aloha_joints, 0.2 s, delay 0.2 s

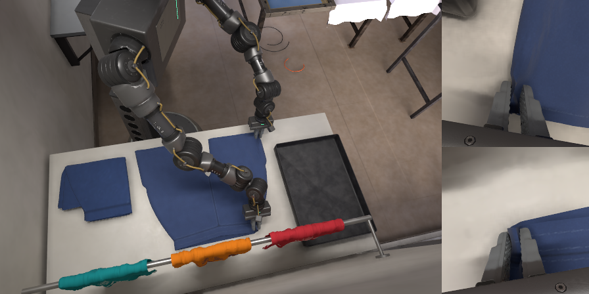R joints 35 17 -19 44 20 -62 54, 644 -504 818, 24 -52 -82, -90 -44 1, 14. L joints 63 -11 -103 37 -50 -5 73, 563 -69 816, 10 -25 -96, -90 -44 2, 13. Torso joints 876. Base. Camera 459 -744 2089, -4 40 -91, 97 25 7
[1.107, -0.199, -1.792, 0.648, -0.878, -0.085, 1.282, 0.12, 0.608, 0.296, -0.337, 0.763, 0.354, -1.088, 0.943, 0.12, 0.876, 0.000, 0.000, 0.000]

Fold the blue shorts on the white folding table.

[1.101, -0.203, -1.796, 0.659, -0.880, -0.111, 1.291, 0.06, 0.590, 0.302, -0.319, 0.781, 0.348, -1.081, 0.942, 0.05, 0.876, 0.000, 0.000, 0.000]
